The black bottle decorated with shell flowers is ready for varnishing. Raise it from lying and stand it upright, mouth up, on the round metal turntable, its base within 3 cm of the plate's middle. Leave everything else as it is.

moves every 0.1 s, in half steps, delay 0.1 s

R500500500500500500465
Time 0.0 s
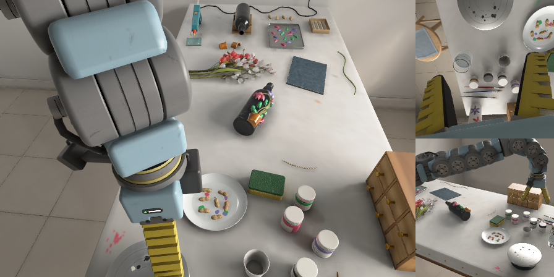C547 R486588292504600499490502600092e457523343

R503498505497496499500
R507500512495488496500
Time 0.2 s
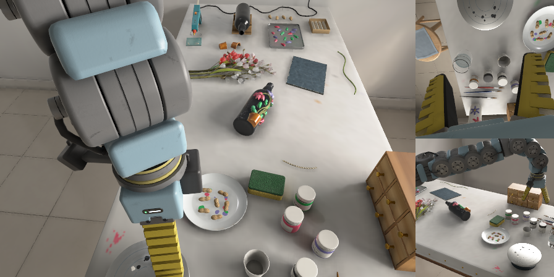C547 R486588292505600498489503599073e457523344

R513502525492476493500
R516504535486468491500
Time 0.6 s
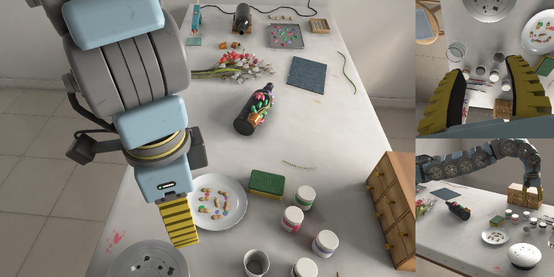C547 R490588299512599491469512594058e457531355

R513502520489478497500
R512502523492478497500
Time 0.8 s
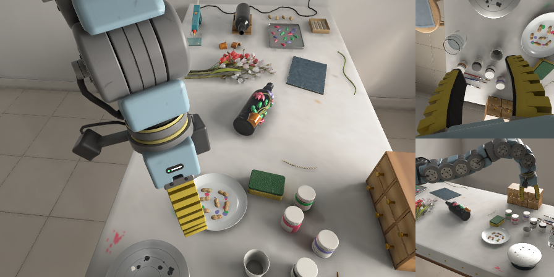C547 R491588301515598488461517591058e456534359

R511502521489480497500e488528529
R510502519489480497500e477540517
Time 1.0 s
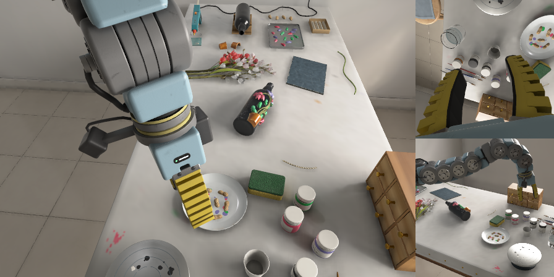C547 R492588304517597485454521586058e455537362

R510498515489482497500e467548497
R510500515490484498500e460552485
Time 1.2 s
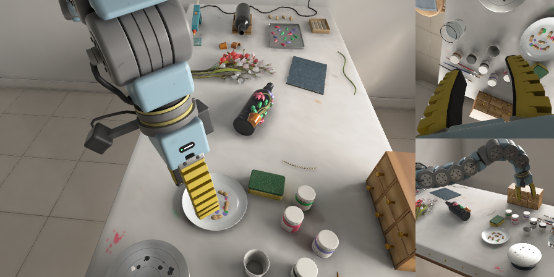C547 R493588305519596482449526582058e451542363

R508506520493484499500e462544484
R508506520493482499500e467534484
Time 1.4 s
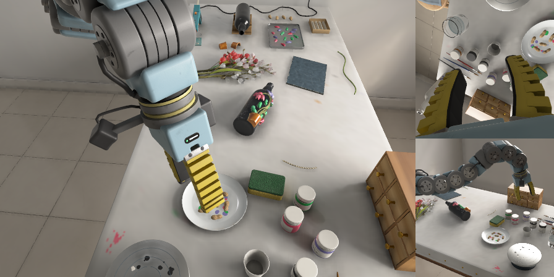C547 R494588308520596480443528577058e447547361

R509502518493484499500e470526486
R508506516495484498500e474522489
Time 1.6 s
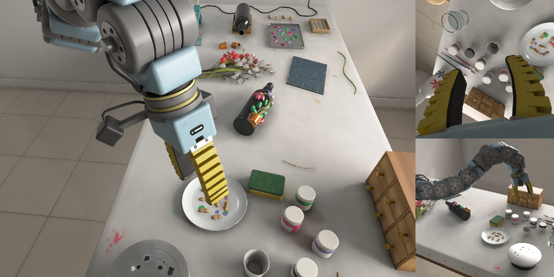C547 R495589310522595478439531573058e444550360

R509504518494484497500e476518492
R514504527487474500500e470524495
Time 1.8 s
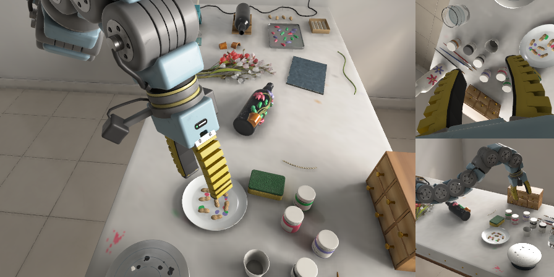C547 R497589312524594477435534568058e441552359

R524506546476458501500e462532497
R529510559471450504500e465536503
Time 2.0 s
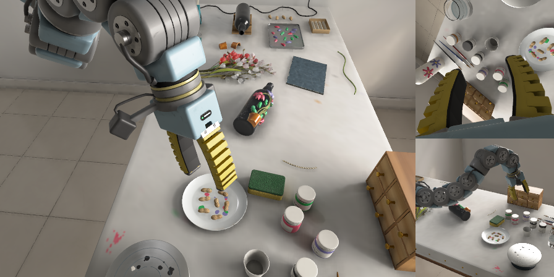C547 R499589316527592472425538554058e438556359

R528514562468448508500e477536508
R533512562469448510500e492542511
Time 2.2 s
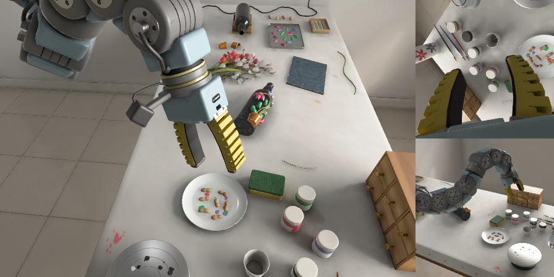C547 R502591323530589466415541533058e435560360

R534514565466446513500e507542521
R537514566464444517500
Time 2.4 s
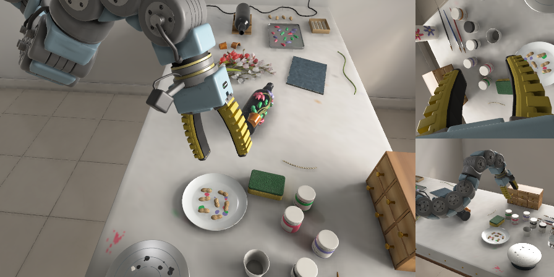C547 R506592331533586461408539509058e435564363

R536518569464444521500
R535518570464444526500
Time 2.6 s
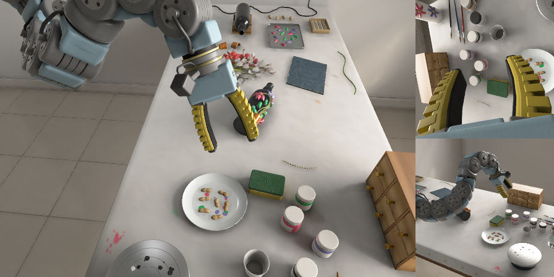C547 R510594338535583456406531484058e437567368

R535520570464446530500
R535522570463448533500
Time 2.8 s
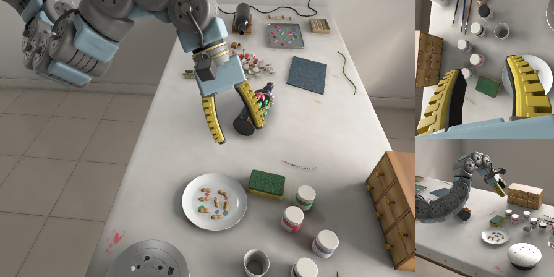C547 R513597346535580452409516462058e440569373

R535524570465448537500
R534524568467448540500
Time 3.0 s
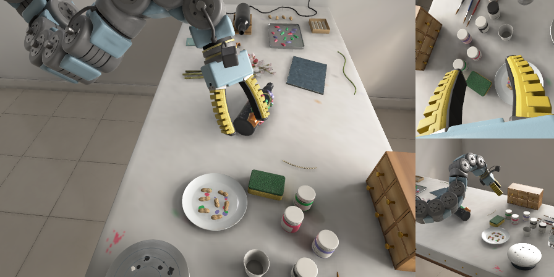C547 R517599354534578448418498443058e443570380

R532526569469450544500
R529528568470452545500
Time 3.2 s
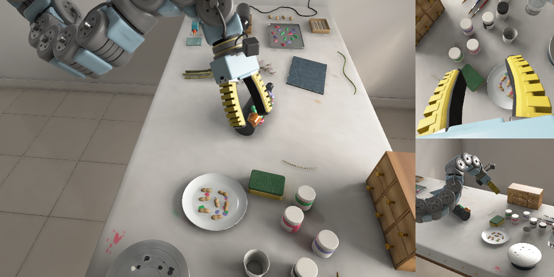C547 R521602361532577445432478430058e448571388

R531530567472452546500
R530530566473452548500
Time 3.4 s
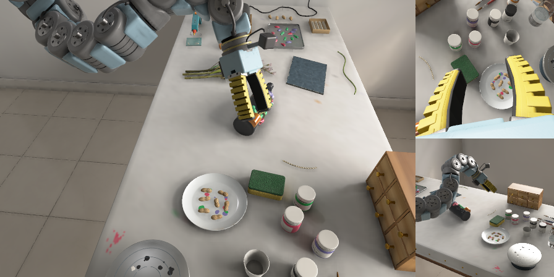C547 R524606368529577442452460422058e453573396

R530530566477452551500
R528530562480452551500
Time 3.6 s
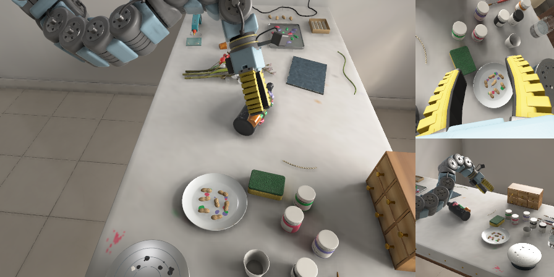C547 R528609376525576440476445420058e458575406

R528530562481454553500
R527532560482454552500e552530599
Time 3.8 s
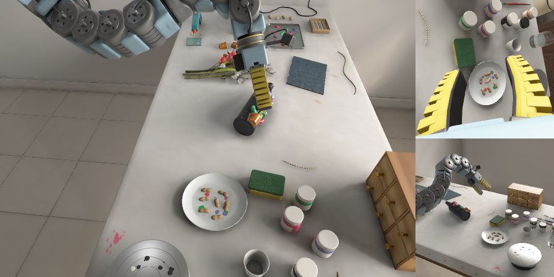C547 R531612382520577439502437422058e463576417

R527528560486456550500
R523526549489460549500
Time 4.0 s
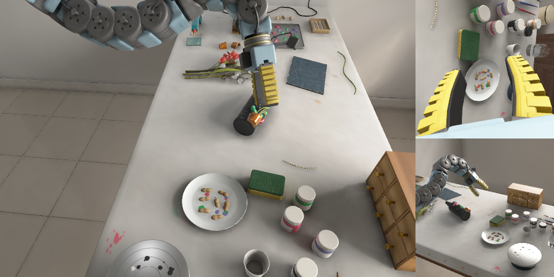C547 R534616388515577438527436428058e468579428

R520528551493462547500
R519526544495464546500
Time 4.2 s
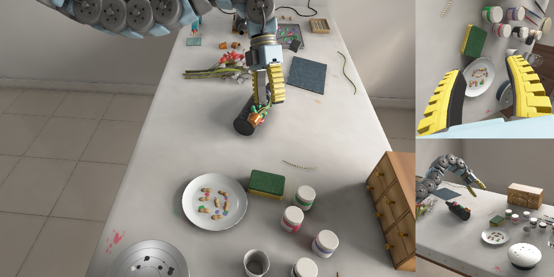C547 R536619394510578438549441435058e473577438

R518526543496466543500
R521524543496466540500
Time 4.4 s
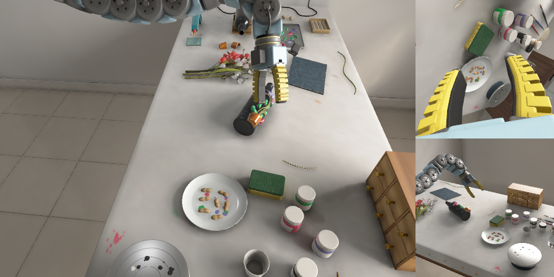C547 R538622398505578437566450443058e478573447

R515520533498470535500
R512512523500478525500
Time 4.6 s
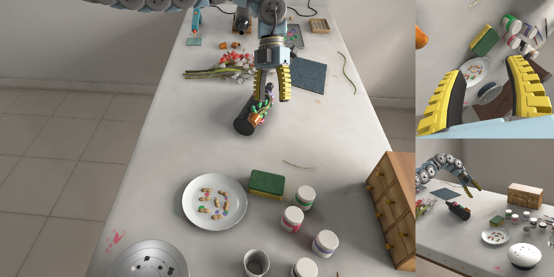C547 R540624402502578437578460453058e482570452

R505508513501488515500
hold
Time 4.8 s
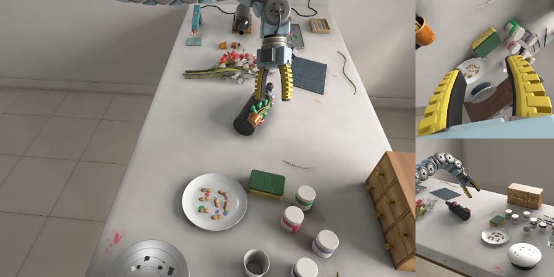C547 R540625404500578437583465457058e484568454

hold
hold
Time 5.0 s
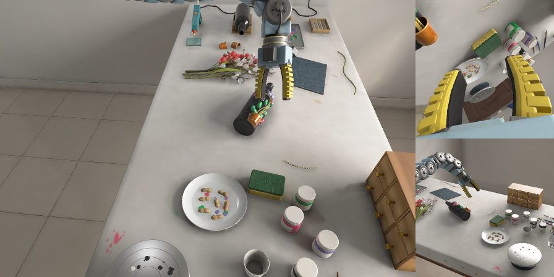C547 R540625404500578437583465457058e485568454

hold
hold
B500506500
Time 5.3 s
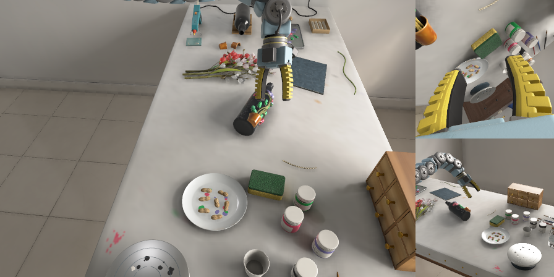C547 R540625404500578437583465457058e485568454

B500517500
B500530500
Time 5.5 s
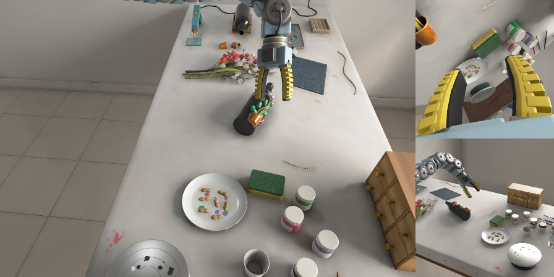C547 R540625405500578437583465457058e485568457

B500541500
B500549500
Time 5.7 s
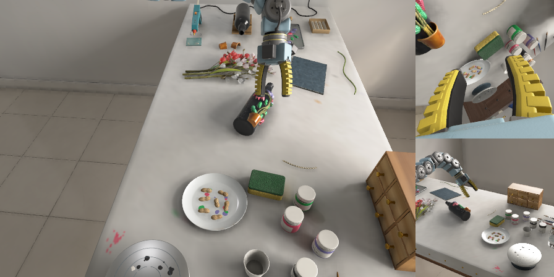C547 R541625413500578437583465457058e486568465

B500556500
B500562500
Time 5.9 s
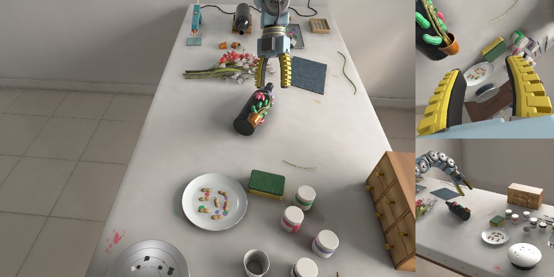C547 R542625424500578437583465457058e487568477

B500564500
B500564500
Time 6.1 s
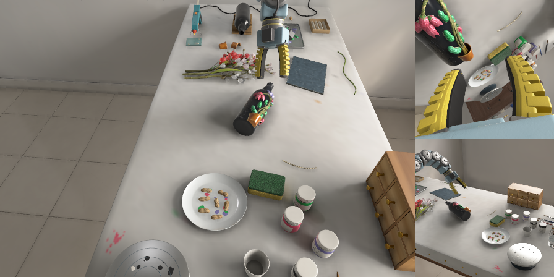C547 R544625438500578437583465457058e488568492

B500562500
B500557500
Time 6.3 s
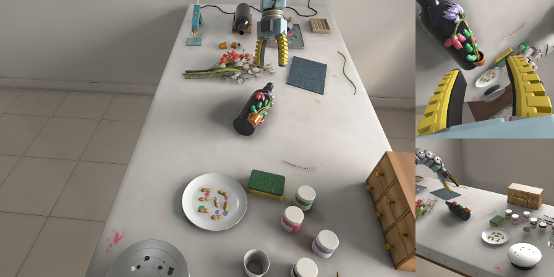C547 R545625452500578437583465457058e489568505

B500550500
B500542500
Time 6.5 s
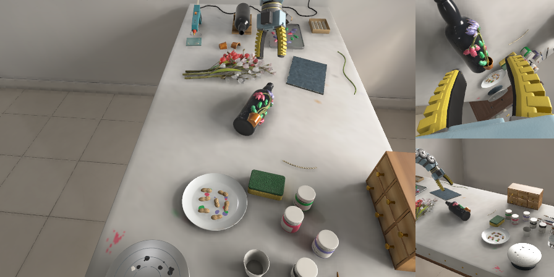C547 R546625465500578437583465457058e490568517

B500532500
B500520500
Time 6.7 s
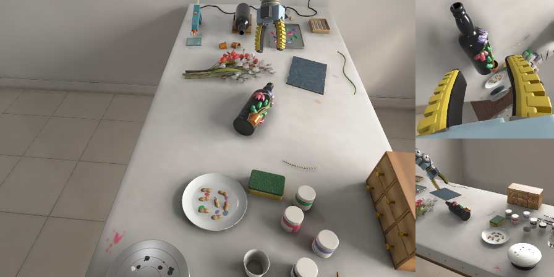C547 R547625474500578437583465457058e491568525

B500508500
hold
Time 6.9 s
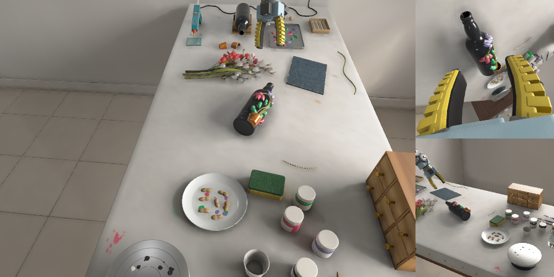C547 R547625477500578437583465457058e491568527

hold
hold
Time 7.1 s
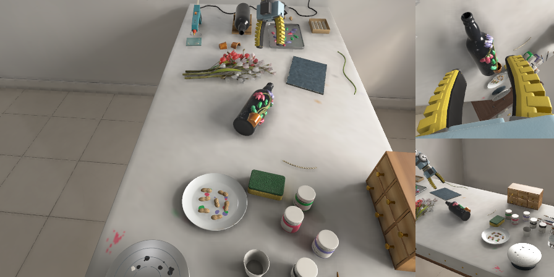C547 R547625477500578437583465457058e491568526

hold
hold
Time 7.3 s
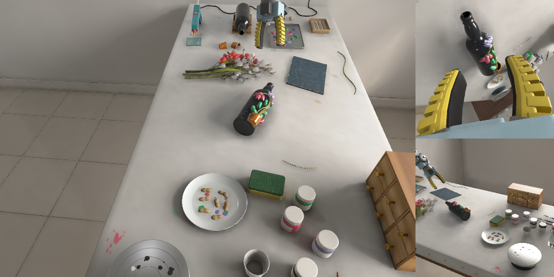C547 R547625477500578437583465457058e491568526

hold
R500508500e500508500
R500522500e500522500
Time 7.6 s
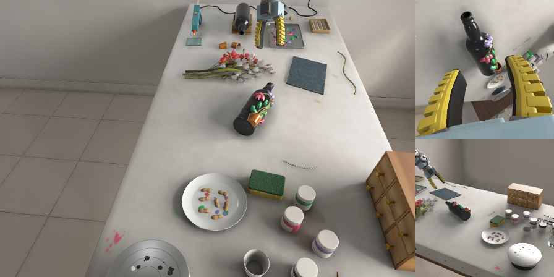C547 R547626477500578437583465457058e491568527

R500538500e500536500
R500550500e500546500
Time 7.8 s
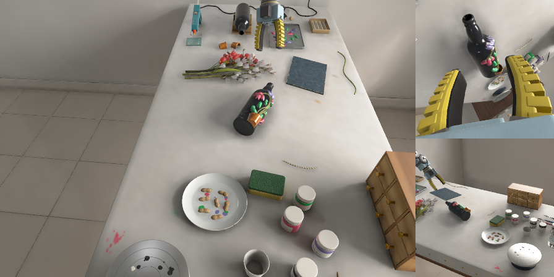C547 R547630477500578437583465457058e491572527

R500552500e499550498
R499544498e499544498
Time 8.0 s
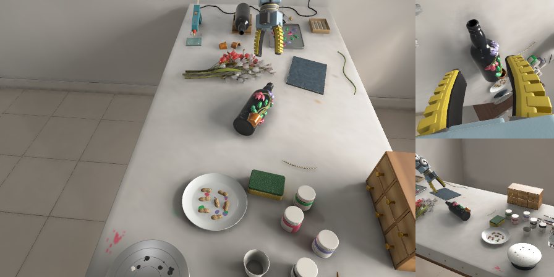C547 R547636477500578437583466457058e492578526

R500540500e500540500
R501538502e500538500
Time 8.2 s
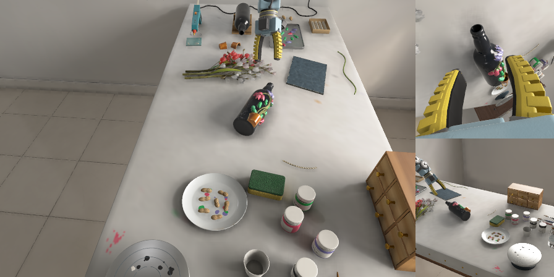C547 R547641477500578437583465457058e491582526

R500534500e500534500
R500520500e498528501
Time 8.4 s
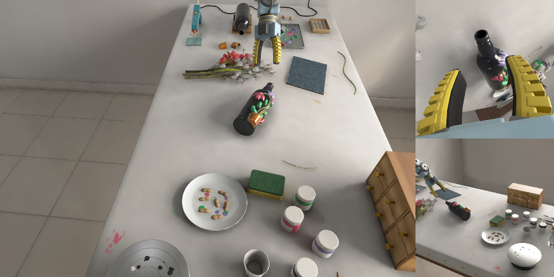C547 R547644477500578437583465457058e491586526

hold
hold
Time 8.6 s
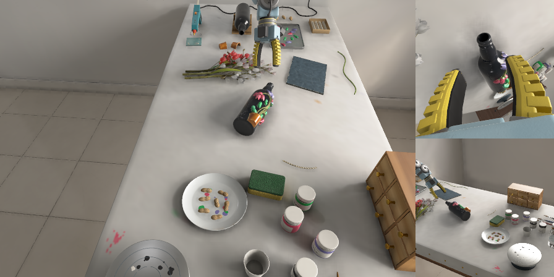C547 R547645477500578437583465457058e491588527

hold
hold
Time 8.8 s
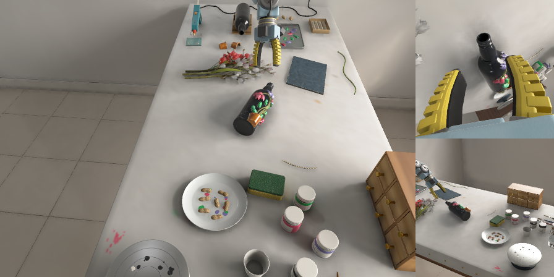C547 R547645477500578437583465457058e491588527

hold
R501512486
R504524473
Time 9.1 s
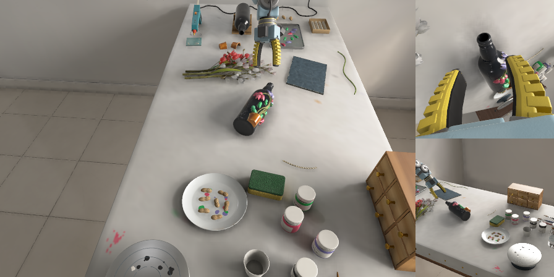C547 R547645477500578437583465457058e492588526

R503540458
R503550453
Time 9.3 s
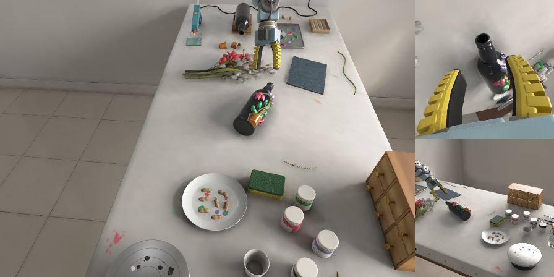C547 R548649473499578437583465457058e493589523

R501550454
R502546461
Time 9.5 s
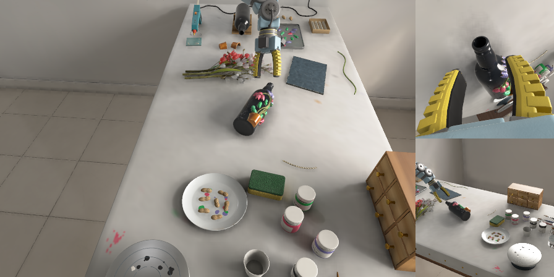C547 R548655467499578437583466456058e494591519

R500540470
R500532475
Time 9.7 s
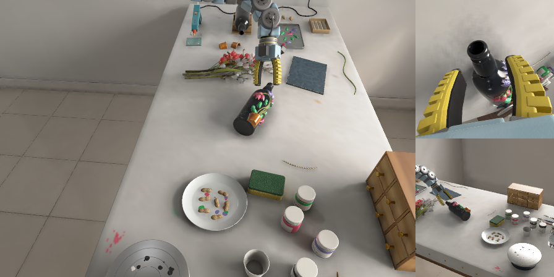C547 R548660463499578437583466456058e495593516

R503524480
R502518483500500500500
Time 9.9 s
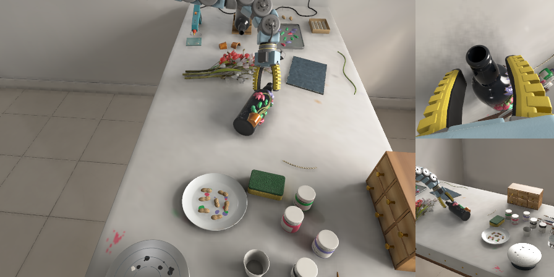C547 R548663461499578437583466456058e495595513

hold
hold
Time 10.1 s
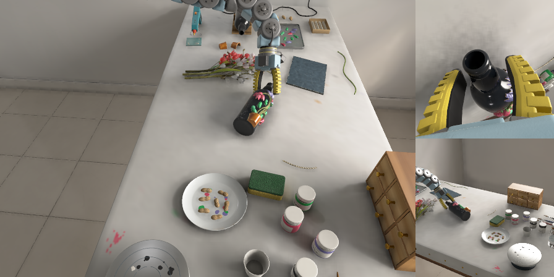C547 R548665459499578437583466456058e496595512

hold
R500500500500500500460
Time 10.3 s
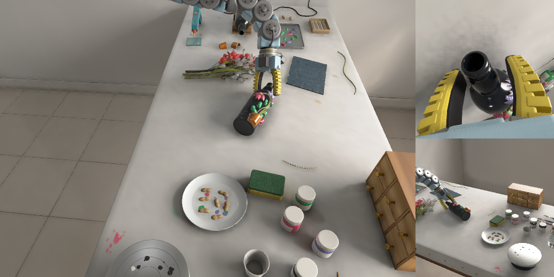C547 R548664459499578437583466456058e496595512

R499502498500500500460
R500500500500500500460
